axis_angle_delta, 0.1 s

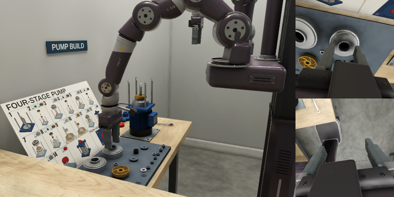R 287 -294 1156, 1 0 -100, 6 -100 0, 94. L 447 312 787, -1 -1 -100, 5 -100 1, 46. Base. Camera -24 996 1180, 41 -88 -26, -91 -42 0

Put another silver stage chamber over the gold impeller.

right position: 0.0 0.0 0.0
left position: -0.1 0.1 -1.1; rotation: 0.45 -0.89 0.01 0.4
base: 0.0 0.0 0.0
